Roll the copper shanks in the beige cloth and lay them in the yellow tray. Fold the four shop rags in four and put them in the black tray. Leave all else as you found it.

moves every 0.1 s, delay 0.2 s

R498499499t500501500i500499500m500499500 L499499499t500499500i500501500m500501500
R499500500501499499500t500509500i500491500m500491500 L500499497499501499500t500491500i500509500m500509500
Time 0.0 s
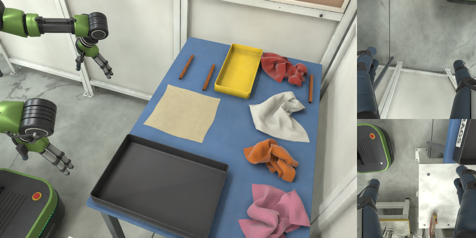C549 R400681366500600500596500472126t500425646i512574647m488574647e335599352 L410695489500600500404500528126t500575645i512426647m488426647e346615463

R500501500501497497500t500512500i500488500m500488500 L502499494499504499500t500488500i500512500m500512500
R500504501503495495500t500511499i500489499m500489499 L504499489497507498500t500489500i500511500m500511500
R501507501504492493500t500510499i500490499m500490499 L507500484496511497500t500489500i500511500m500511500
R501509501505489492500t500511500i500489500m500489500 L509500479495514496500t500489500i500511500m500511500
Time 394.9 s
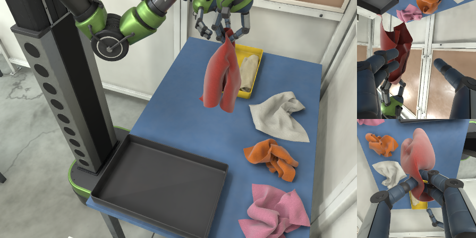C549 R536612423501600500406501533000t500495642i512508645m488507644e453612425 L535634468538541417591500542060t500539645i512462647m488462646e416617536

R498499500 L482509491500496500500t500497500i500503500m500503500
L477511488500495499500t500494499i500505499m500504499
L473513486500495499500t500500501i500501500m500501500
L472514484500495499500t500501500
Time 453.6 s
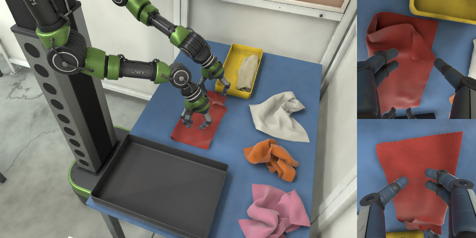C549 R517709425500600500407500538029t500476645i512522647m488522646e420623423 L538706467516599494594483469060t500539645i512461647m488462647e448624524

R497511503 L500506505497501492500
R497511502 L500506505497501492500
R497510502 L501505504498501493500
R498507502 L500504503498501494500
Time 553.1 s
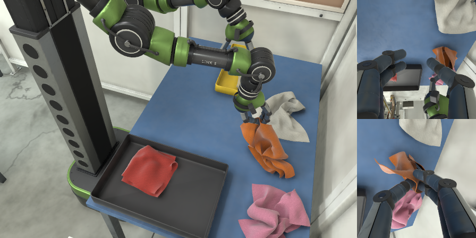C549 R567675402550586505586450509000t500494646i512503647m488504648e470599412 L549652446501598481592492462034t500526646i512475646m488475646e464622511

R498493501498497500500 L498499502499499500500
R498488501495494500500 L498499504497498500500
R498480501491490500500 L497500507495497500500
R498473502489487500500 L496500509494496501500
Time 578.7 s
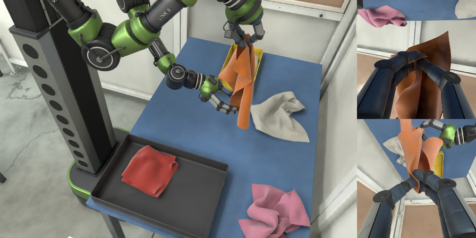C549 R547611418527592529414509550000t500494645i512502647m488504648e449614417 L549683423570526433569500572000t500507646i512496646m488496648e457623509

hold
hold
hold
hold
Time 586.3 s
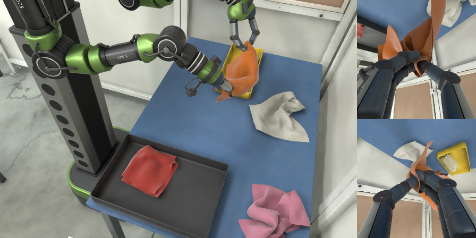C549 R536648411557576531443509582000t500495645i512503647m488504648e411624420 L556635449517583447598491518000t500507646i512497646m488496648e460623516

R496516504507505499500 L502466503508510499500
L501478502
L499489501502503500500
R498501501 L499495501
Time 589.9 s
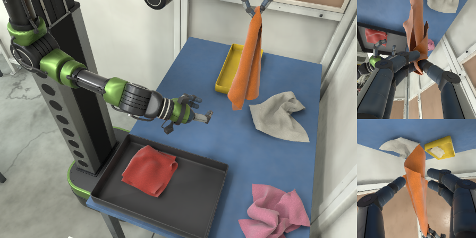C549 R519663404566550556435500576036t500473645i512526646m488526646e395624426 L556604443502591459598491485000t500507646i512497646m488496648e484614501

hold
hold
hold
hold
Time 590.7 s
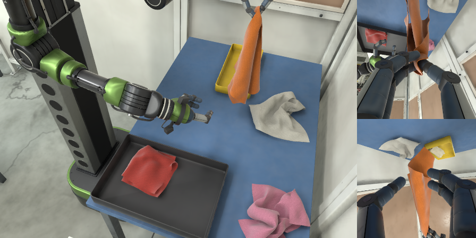C549 R519663404566550556435500576036t500473645i512526646m488526646e395624426 L556604443502591459598491485000t500507646i512497646m488496648e484614501

hold
hold
hold
hold
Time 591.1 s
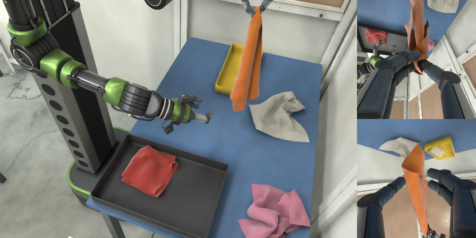C549 R519663404566550556435500576036t500473645i512526646m488526646e395624426 L556604443502591459598491485000t500507646i512497646m488496648e484614501

hold
hold
hold
hold
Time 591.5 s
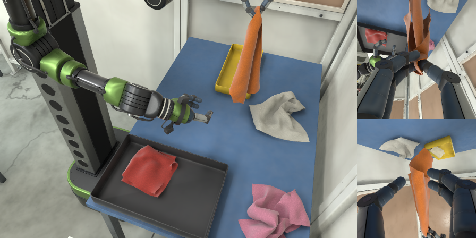C549 R519663404566550556435500576036t500473645i512526646m488526646e395624426 L556604443502591459598491485000t500507646i512497646m488496648e484614501

hold
hold
hold
hold
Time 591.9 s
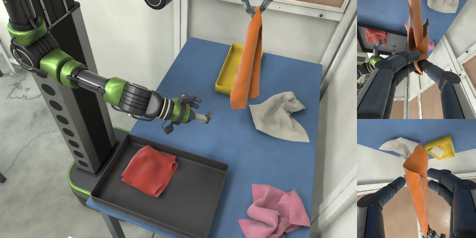C549 R519663404566550556435500576036t500473645i512526646m488526646e395624426 L556604443502591459598491485000t500507646i512497646m488496648e484614501

hold
hold
hold
hold
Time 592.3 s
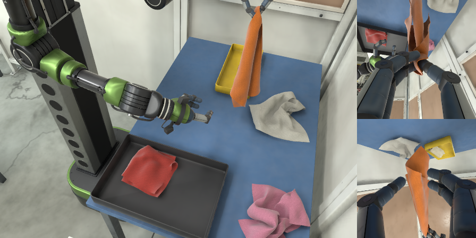C549 R519663404566550556435500576036t500473645i512526646m488526646e395624426 L556604443502591459598491485000t500507646i512497646m488496648e484614501

hold
hold
hold
hold
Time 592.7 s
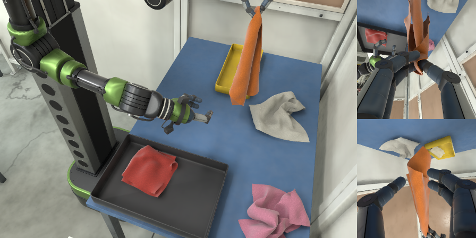C549 R519663404566550556435500576036t500473645i512526646m488526646e395624426 L556604443502591459598491485000t500507646i512497646m488496648e484614501

hold
hold
hold
hold
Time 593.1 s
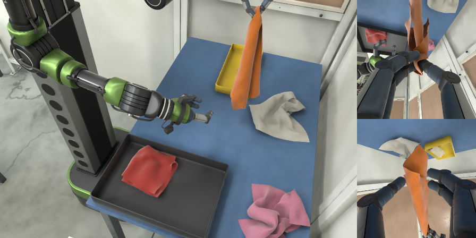C549 R519663404566550556435500576036t500473645i512526646m488526646e395624426 L556604443502591459598491485000t500507646i512497646m488496648e484614501

hold
hold
hold
hold
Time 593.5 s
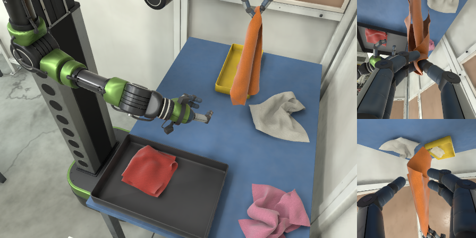C549 R519663404566550556435500576036t500473645i512526646m488526646e395624426 L556604443502591459598491485000t500507646i512497646m488496648e484614501

hold
hold
hold
hold
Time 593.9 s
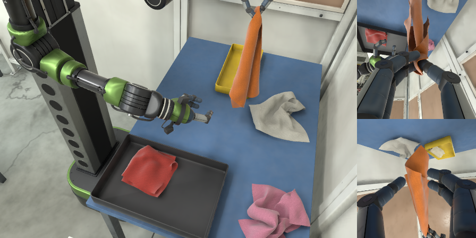C549 R519663404566550556435500576036t500473645i512526646m488526646e395624426 L556604443502591459598491485000t500507646i512497646m488496648e484614501

hold
hold
hold
hold
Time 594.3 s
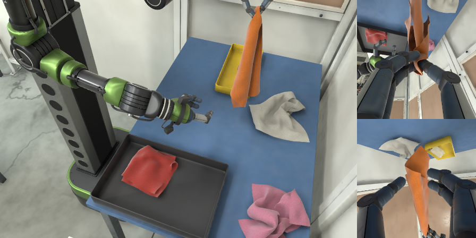C549 R519663404566550556435500576036t500473645i512526646m488526646e395624426 L556604443502591459598491485000t500507646i512497646m488496648e484614501

hold
hold
hold
hold
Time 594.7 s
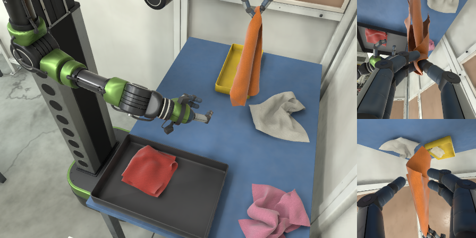C549 R519663404566550556435500576036t500473645i512526646m488526646e395624426 L556604443502591459598491485000t500507646i512497646m488496648e484614501

hold
hold
hold
hold
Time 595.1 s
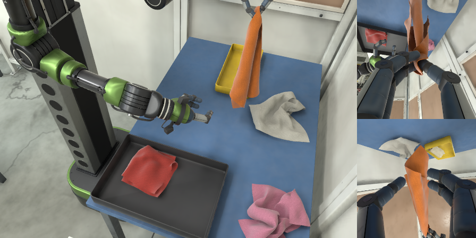C549 R519663404566550556435500576036t500473645i512526646m488526646e395624426 L556604443502591459598491485000t500507646i512497646m488496648e484614501

hold
hold
hold
hold
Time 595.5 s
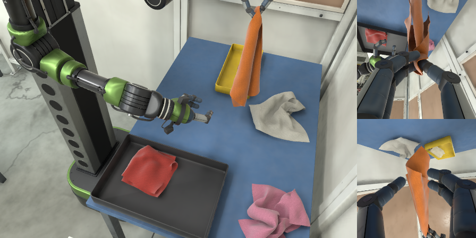C549 R519663404566550556435500576036t500473645i512526646m488526646e395624426 L556604443502591459598491485000t500507646i512497646m488496648e484614501

hold
hold
hold
hold
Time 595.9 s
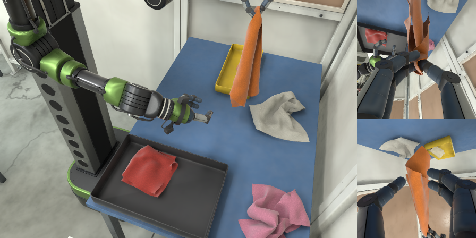C549 R519663404566550556435500576036t500473645i512526646m488526646e395624426 L556604443502591459598491485000t500507646i512497646m488496648e484614501

hold
hold
hold
hold
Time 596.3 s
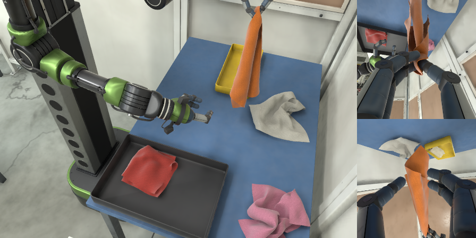C549 R519663404566550556435500576036t500473645i512526646m488526646e395624426 L556604443502591459598491485000t500507646i512497646m488496648e484614501

hold
hold
hold
hold
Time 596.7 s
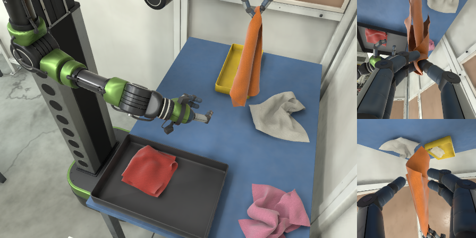C549 R519663404566550556435500576036t500473645i512526646m488526646e395624426 L556604443502591459598491485000t500507646i512497646m488496648e484614501

hold
hold
hold
hold
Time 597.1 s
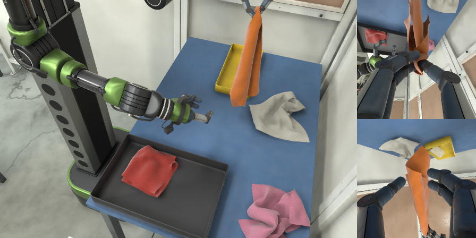C549 R519663404566550556435500576036t500473645i512526646m488526646e395624426 L556604443502591459598491485000t500507646i512497646m488496648e484614501

hold
hold
hold
hold
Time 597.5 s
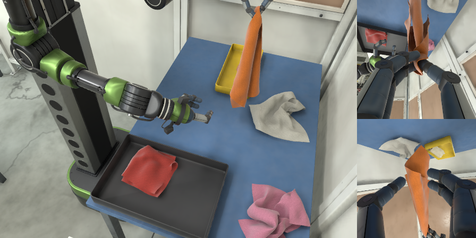C549 R519663404566550556435500576036t500473645i512526646m488526646e395624426 L556604443502591459598491485000t500507646i512497646m488496648e484614501

hold
hold
hold
hold
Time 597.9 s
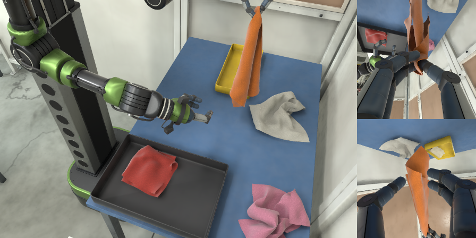C549 R519663404566550556435500576036t500473645i512526646m488526646e395624426 L556604443502591459598491485000t500507646i512497646m488496648e484614501

hold
hold
hold
hold
hold
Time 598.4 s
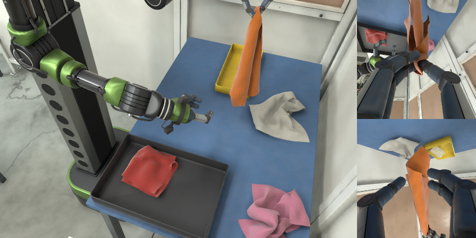C549 R519663404566550556435500576036t500473645i512526646m488526646e395624426 L556604443502591459598491485000t500507646i512497646m488496648e484614501

hold
hold
hold
hold
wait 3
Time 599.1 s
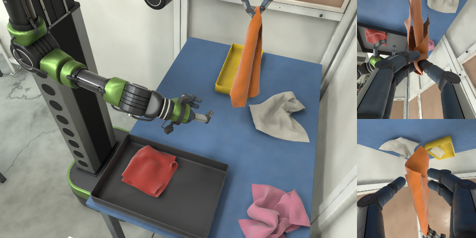C549 R519663404566550556435500576036t500473645i512526646m488526646e395624426 L556604443502591459598491485000t500507646i512497646m488496648e484614501

L499499500503500499500
L499498499506500497500
L498498497510500495500
L497498497513500493500
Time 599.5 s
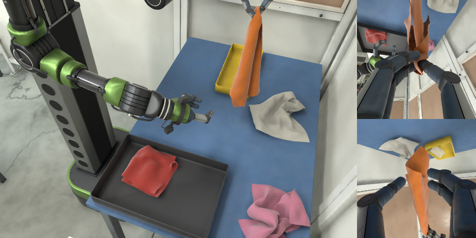C549 R519663404566550556435500576036t500473645i512526646m488526646e395624426 L556604443502592460598491485000t500507646i512497646m488496648e484614500

L496498496515499492500
L497497496516499491500
L497497495517499491500
L497497496517499491500
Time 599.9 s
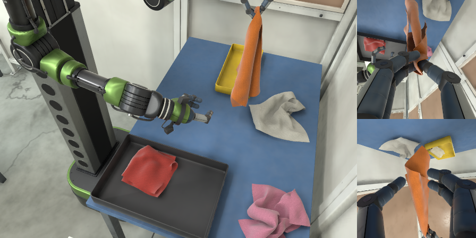C549 R519663404566550556435500576036t500473645i512526646m488526646e395624426 L556603442508596472598487484000t500507646i512497646m488496648e484613497

L497498496517499492500
L497498496517499492500
L497498496517499492500
L496498496516499491500
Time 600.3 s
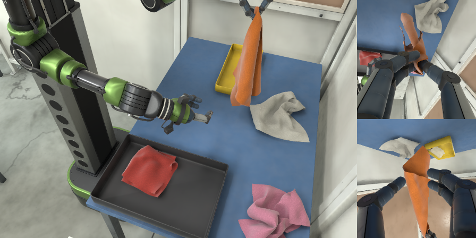C549 R519663404566550556435500576036t500473645i512526646m488526646e395624426 L555603441518598490596480482000t500507646i512497645m488496648e482612491

L496498496516499491500
L497499496516500491500
L497499496517500491500
L497499496517499491500
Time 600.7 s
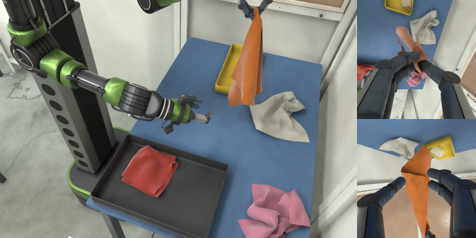C549 R519663404566550556435500576036t500473645i512526646m488526646e395624426 L555602440527596509594475479000t500506646i512497645m488496648e480611487

L497499496517499491500
L497499496516499491500
L497499496516499491500
L497499496516499491500
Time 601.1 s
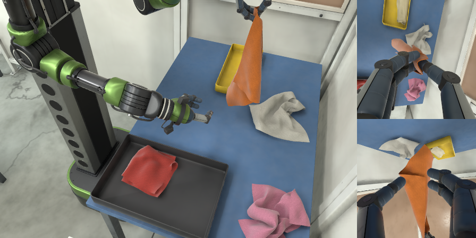C549 R519663404566550556435500576036t500473645i512526646m488526646e395624426 L554602439537589527592470474000t500506646i512497645m488496648e477611483

L498499496517499491500
L498499497516500492500
L498499497514500493500
L498499498511500494500
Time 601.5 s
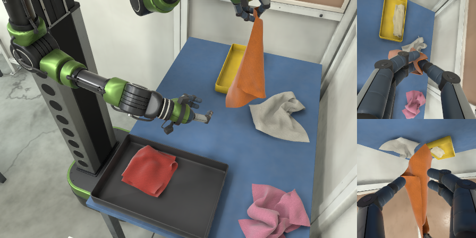C549 R519663404566550556435500576036t500473645i512526646m488526646e395624426 L554602438545579543589466469000t500506645i512497646m488496648e474610481

hold
hold
hold
hold
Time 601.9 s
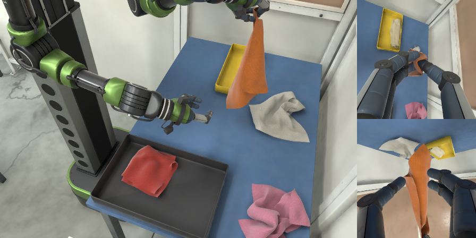C549 R519663404566550556435500576036t500473645i512526646m488526646e395624426 L554601437550569553587465464000t500506645i512497646m488496648e473610479

hold
hold
hold
hold
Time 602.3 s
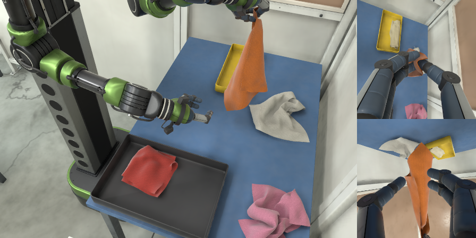C549 R519663404566550556435500576036t500473645i512526646m488526646e395624426 L554601437550568553586465464000t500506645i512497646m488496648e472610479

hold
hold
hold
hold
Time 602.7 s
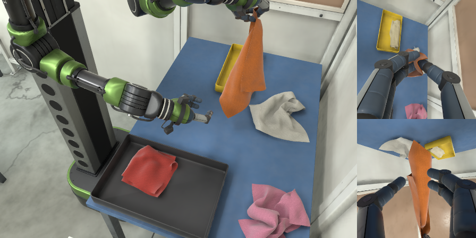C549 R519663404566550556435500576036t500473645i512526646m488526646e395624426 L554601437550568553586465464000t500506645i512497646m488496648e472610479

hold
hold
hold
hold
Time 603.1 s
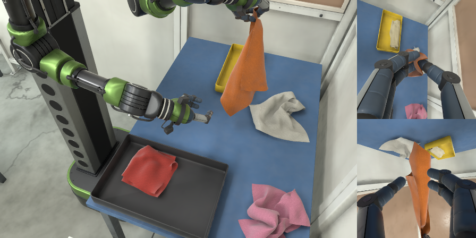C549 R519663404566550556435500576036t500473645i512526646m488526646e395624426 L554601437550568553586465464000t500506645i512497646m488496648e472610479

hold
hold
hold
L499499503
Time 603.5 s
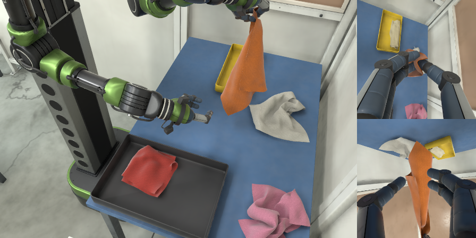C549 R519663404566550556435500576036t500473645i512526646m488526646e395624426 L554601437550568553586465464000t500506645i512497646m488496648e472610479

hold
hold
hold
hold
